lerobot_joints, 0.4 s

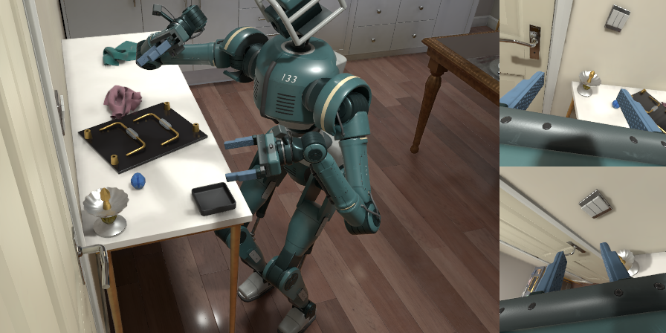R joints 79 46 -32 137 -130 96 85, 446 -168 444, 94 23 -26, 6 -85 -53, 52. L joints 19 35 8 139 -116 69 6, 445 184 305, 76 -62 -20, -61 -79 8, 110. Torso joints 376. Base. Camera 1119 964 1066, -55 -58 -60, -75 67 4
{"right_j1.pos": 78.9, "right_j2.pos": 45.8, "right_j3.pos": -32.3, "right_j4.pos": 136.7, "right_j5.pos": -129.9, "right_j6.pos": 96.1, "right_j7.pos": 85.3, "right_grip.pos": 47, "left_j1.pos": 18.5, "left_j2.pos": 35.1, "left_j3.pos": 8.3, "left_j4.pos": 139.0, "left_j5.pos": -116.0, "left_j6.pos": 69.3, "left_j7.pos": 6.5, "left_grip.pos": 100, "t1.pos": 376.2, "forward.pos": 0.0, "left.pos": 0.0, "turn_left.pos": 0.0}

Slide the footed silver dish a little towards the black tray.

{"right_j1.pos": 91.6, "right_j2.pos": 33.3, "right_j3.pos": -59.2, "right_j4.pos": 118.6, "right_j5.pos": -128.9, "right_j6.pos": 112.0, "right_j7.pos": 126.7, "right_grip.pos": 42, "left_j1.pos": 28.3, "left_j2.pos": 26.3, "left_j3.pos": -15.9, "left_j4.pos": 128.6, "left_j5.pos": -133.1, "left_j6.pos": 70.8, "left_j7.pos": 5.8, "left_grip.pos": 100, "t1.pos": 376.4, "forward.pos": -0.1, "left.pos": 0.1, "turn_left.pos": 0.0}
